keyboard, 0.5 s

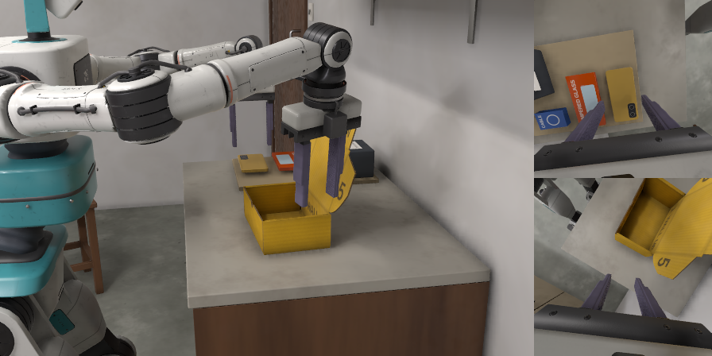R 80 340 968, -4 98 17, 85 -6 53, 55. L -51 409 1615, 0 100 0, -99 0 -12, 86. Base. Camera 1337, -1 31 95, 100 2 0

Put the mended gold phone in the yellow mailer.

L> f40 w1
